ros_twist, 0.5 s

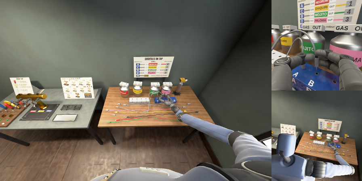R 906 -405 109, 93 37 -4, 37 -93 1, 5, tips 0 -17 158, 15 5 160, -15 15 161. Base. Camera 138 -15 971, 72 -5 -70, -8 -100 0

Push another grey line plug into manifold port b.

twist: {linear: {x: 0.001, y: -0.005, z: -0.032}, angular: {x: 0.00, y: 0.00, z: 0.00}}
gripper: {position: 0.000}
thumb: {thumb_x: 0.000, thumb_y: 0.000, thumb_z: 0.000}
index: {index_x: 0.000, index_y: 0.000, index_z: 0.000}
middle: {middle_x: 0.000, middle_y: 0.000, middle_z: 0.000}
cmd_vel: {linear: {x: 0.000, y: 0.000}, angular: {z: 0.000}}
